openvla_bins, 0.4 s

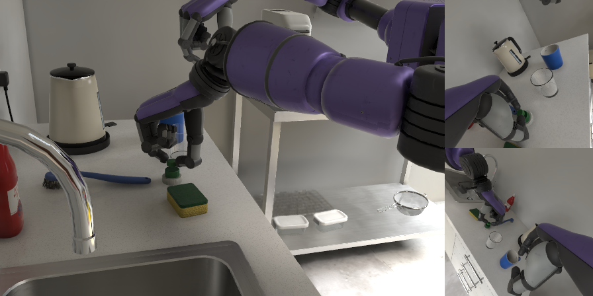R -50 -253 1302, -7 93 36, -81 16 -57, 23, tips 29 47 196, 29 117 198, 11 76 129, -17 70 116, -37 68 104. L -125 40 1069, -7 92 39, 91 22 -35, 8, tips 30 -58 195, 30 -107 197, 11 -78 113, -18 -74 100, -38 -72 91. Camera 491, 4 -93 -38

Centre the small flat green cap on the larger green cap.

128 128 128 128 128 128 35 128 128 128 128 128 128 128 128 128 128 128 128 128 128 128 127 135 131 128 128 128 6 128 128 128 128 128 128 128 128 128 128 128 128 128 128 128
